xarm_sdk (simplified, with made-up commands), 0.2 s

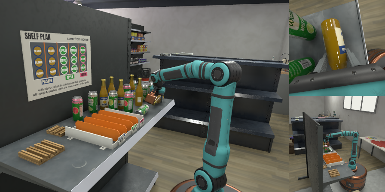R 521 -411 27, 7 -40 -91, -100 -1 -7, 55. Base. Camera 98 1011 460, 34 -90 -26, -93 -36 4
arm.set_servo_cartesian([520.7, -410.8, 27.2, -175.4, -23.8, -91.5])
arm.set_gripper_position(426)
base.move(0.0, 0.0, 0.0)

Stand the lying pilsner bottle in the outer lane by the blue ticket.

arm.set_servo_cartesian([520.7, -405.6, 44.5, -175.3, -23.3, -91.5])
arm.set_gripper_position(352)
base.move(0.0, 0.2, 0.0)
